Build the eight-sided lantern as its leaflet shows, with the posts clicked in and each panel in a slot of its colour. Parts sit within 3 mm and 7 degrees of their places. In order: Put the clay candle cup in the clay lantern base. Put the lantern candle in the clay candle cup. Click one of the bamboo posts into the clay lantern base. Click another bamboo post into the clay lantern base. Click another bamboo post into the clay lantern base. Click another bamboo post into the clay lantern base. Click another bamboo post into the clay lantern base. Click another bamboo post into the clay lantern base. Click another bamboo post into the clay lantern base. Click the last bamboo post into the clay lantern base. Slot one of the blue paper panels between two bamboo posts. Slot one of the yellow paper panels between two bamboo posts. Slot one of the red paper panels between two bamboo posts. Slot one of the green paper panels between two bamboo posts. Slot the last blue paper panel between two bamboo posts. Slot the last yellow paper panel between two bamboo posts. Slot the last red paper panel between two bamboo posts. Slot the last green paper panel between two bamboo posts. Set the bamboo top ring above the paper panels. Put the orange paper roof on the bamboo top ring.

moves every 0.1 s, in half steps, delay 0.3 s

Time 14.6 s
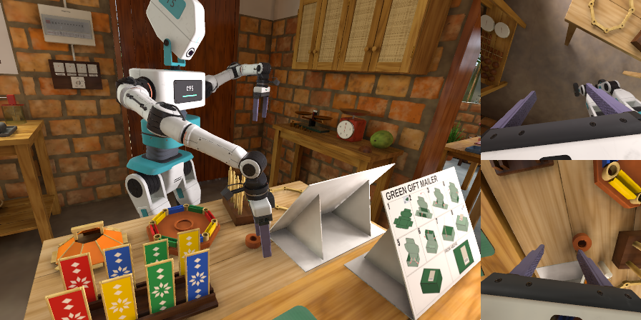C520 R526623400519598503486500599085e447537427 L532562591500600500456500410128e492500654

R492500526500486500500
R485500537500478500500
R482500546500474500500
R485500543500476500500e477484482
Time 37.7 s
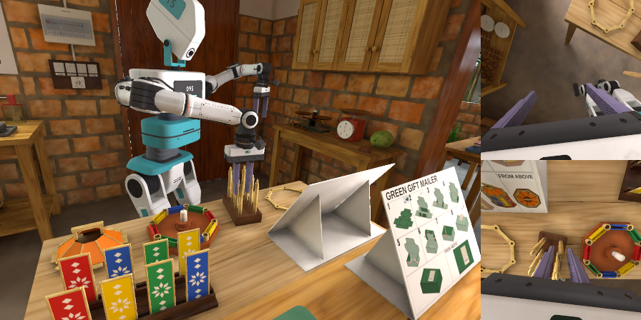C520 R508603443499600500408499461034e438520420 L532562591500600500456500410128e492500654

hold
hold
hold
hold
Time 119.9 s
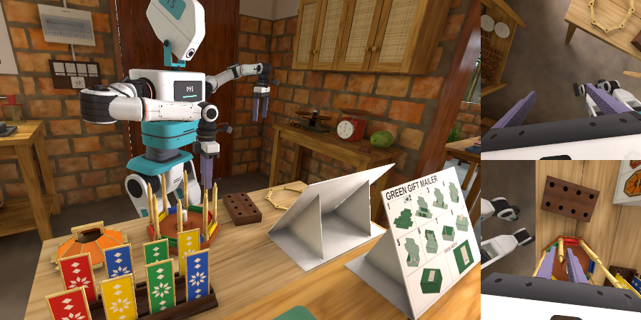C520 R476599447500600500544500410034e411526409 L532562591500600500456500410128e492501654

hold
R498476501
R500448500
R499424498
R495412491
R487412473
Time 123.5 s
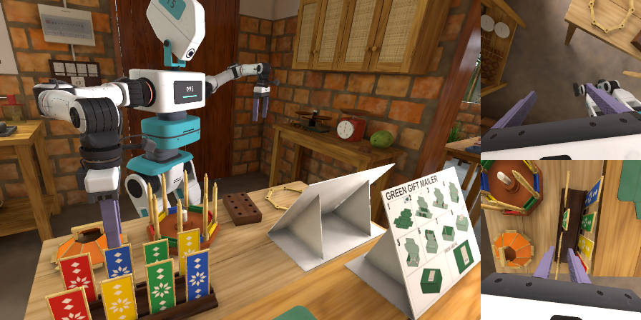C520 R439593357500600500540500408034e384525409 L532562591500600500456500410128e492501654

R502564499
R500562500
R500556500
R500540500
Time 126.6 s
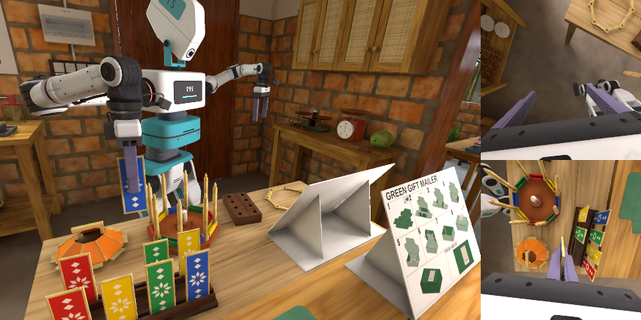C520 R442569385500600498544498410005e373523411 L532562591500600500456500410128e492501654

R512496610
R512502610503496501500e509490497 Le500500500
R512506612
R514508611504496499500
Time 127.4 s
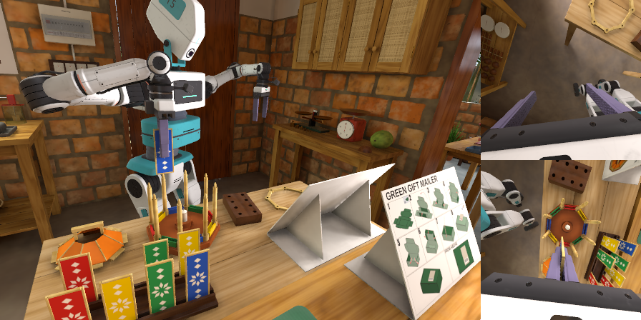C520 R446566435500600499549499413005e379520410 L532562591500600500456500410128e492501654

R503506528502498499500
R501504515
hold
hold
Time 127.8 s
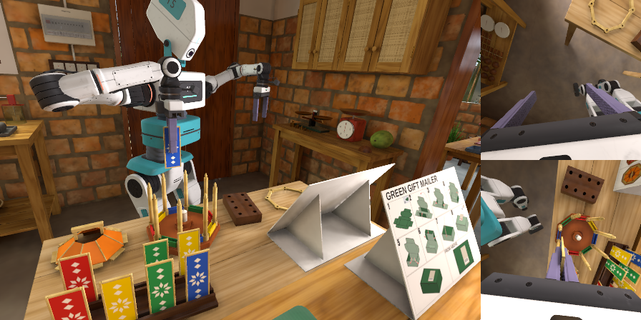C520 R447568446500600500550500413005e385519409 L532562591500600500456500410128e492501654

hold
hold
R501518502
R501540502
R500562500
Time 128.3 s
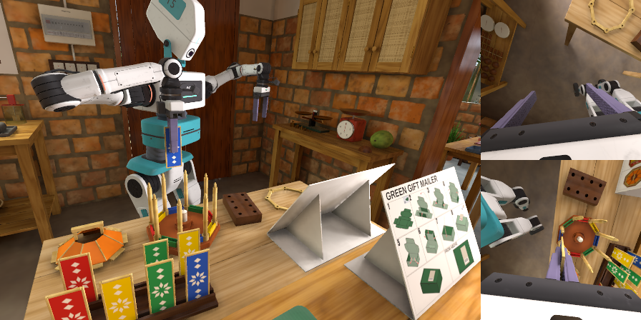C520 R447568447500600500550500413005e385519409 L532562591500600500456500410128e492501654

R502578499
R500590500500500500500e492514503
R500594500498500501500
R503590501497500503500
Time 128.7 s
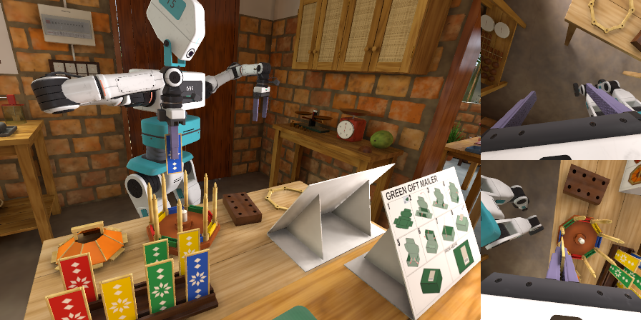C520 R447579447500600500550500413005e383522409 L532562591500600500456500410128e492501654

R501582502497500505500
R500562500497500503500
R500542500
R500526500
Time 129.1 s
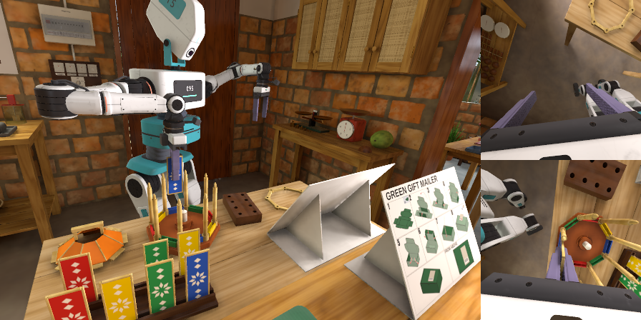C520 R448601447496600499550501413005e387526408 L532562591500600500456500410128e492500654

R500516500
R500510500
R500506500
R500504500
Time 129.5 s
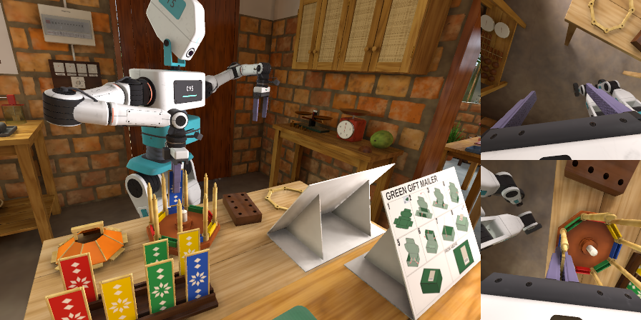C520 R447608447496600498550500413005e388528408 L532562591500600500456500410128e492500654

R503502501
hold
R503500503502500499500
R505500503501500497500
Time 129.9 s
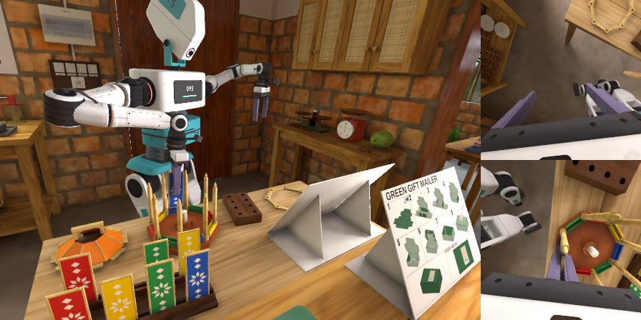C520 R448609447496600498550500413005e388529408 L532562591500600500456500410128e492500654

R505502503
hold
R504506501501500497500
R503510501503500495500
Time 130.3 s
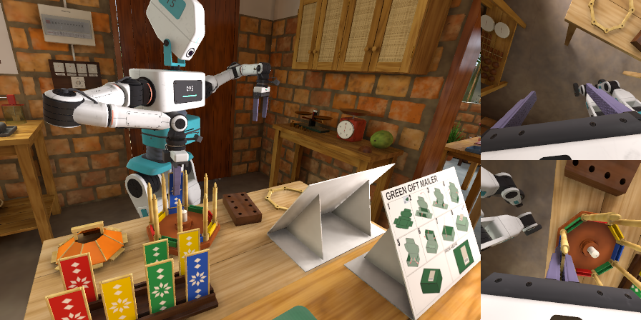C520 R448609447497600498550500413005e388529408 L532562591500600500456500410128e492500654

R502514499
R501518497503500495500
R501524497
R502526499
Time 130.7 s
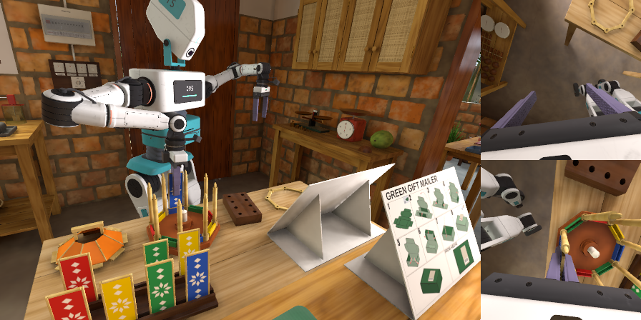C520 R447610447498600499550500413005e386529408 L532562591500600500456500410128e492500654

R502528499
R502528499
hold
hold
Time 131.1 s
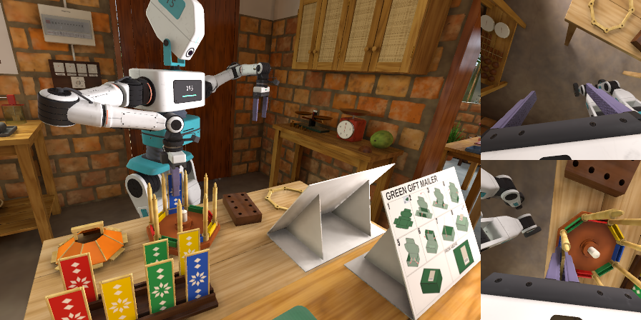C520 R447611447500600500550500413005e384529409 L532562591500600500456500410128e492500654

hold
R501498502502500499510
R501498502502500499507
hold
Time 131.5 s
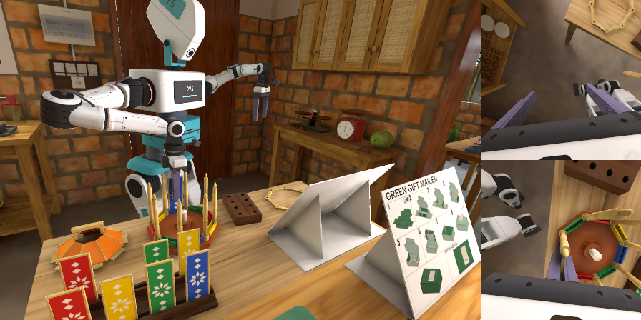C520 R448614447500600500550500413005e385530409 L532562591500600500456500410128e492500654

hold
R501500502
hold
hold
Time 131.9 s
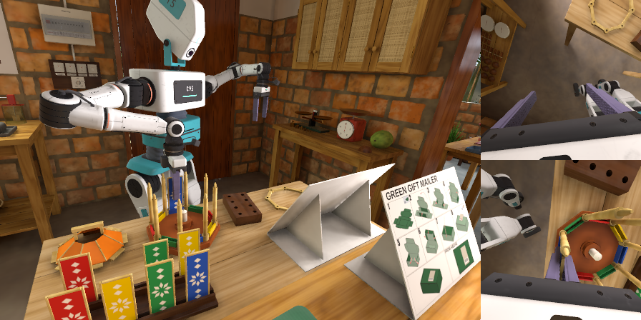C520 R448614447500600500550500413012e385530409 L532562591500600500456500410128e492500654

hold
R500498500500500500521
R500492500
R500472500
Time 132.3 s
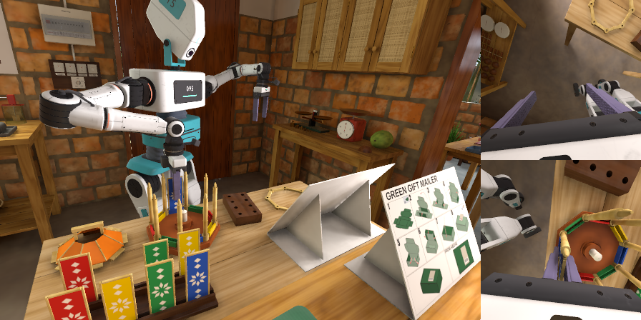C520 R448614447500600500550500413012e385530409 L532562591500600500456500410128e492500654

R500452500
R500426500
R499406498
R503402491
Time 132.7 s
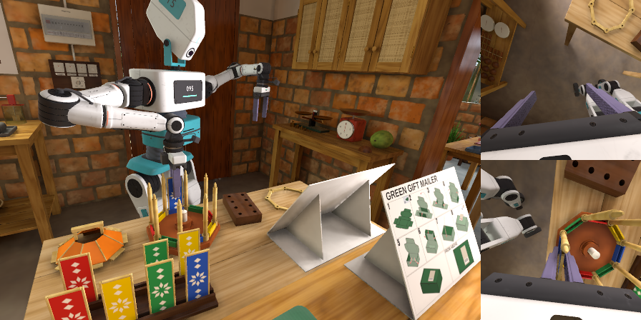C520 R448608447500600500550500413033e384528409 L532562591500600500456500410128e492500654

R509408476
R517428450501502502500
R528450425501504502500
R535474408498504501500e504490501
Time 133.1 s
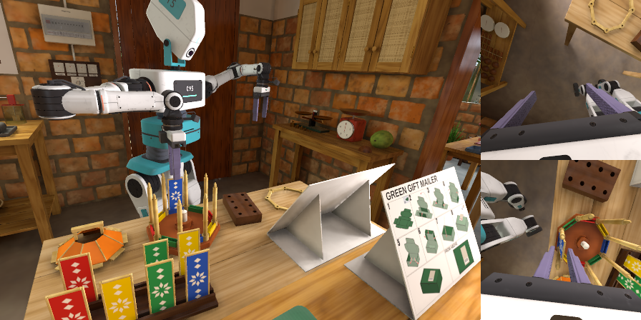C520 R449585443501600500550500413033e382524409 L532562591500600500456500410128e492500654

R536492401498504501500e510492499
R538502399
R539506396498504501500
R538506394497504499500
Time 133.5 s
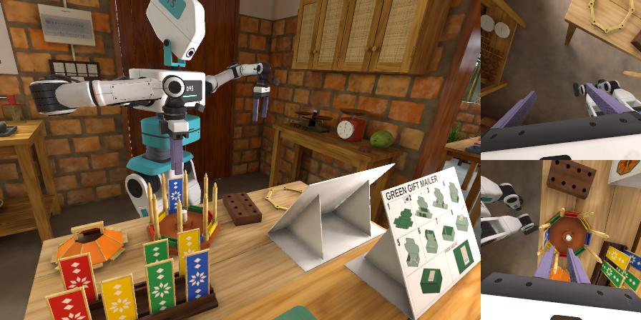C520 R457580423500600501547501412033e383522409 L532562591500600500456500410128e492501654

R536506395497504499500
R539508396497504499500
R539512396497504499500
R538516399497504499500
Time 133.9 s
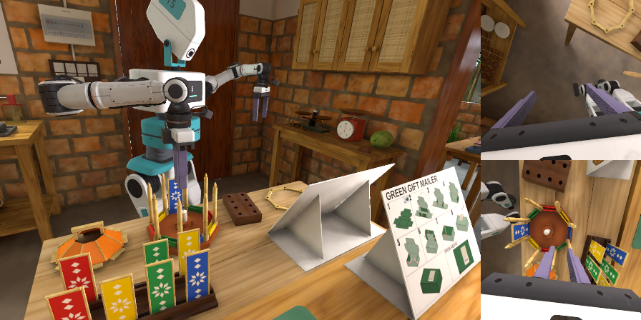C520 R465581400500600501544501410033e390522408 L532562591500600500456500410128e492501654

R535520404
R529524423496502499500e552500504
R520528447496502501500e540502506
R513526468e525506504
